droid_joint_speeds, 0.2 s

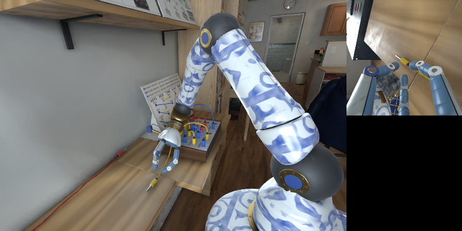R joints 18 36 -10 112 50 69 29, 452 -13 50, 2 71 -70, -1 -70 -71, 27, tips 0 -21 146, 18 11 147, -19 11 147. Torso joints 524. Base. Camera 120 356 459, 53 -76 -39, -83 -56 -4

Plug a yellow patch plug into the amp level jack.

[-0.15, 0.15, 0.13, -0.11, -0.14, -0.02, -0.14, 0.81, 0.000, 0.000, 0.000, 0.000, 0.000, 0.000, 0.000, 0.000, 0.000, 0.000, 0.000, 0.000, 0.00]
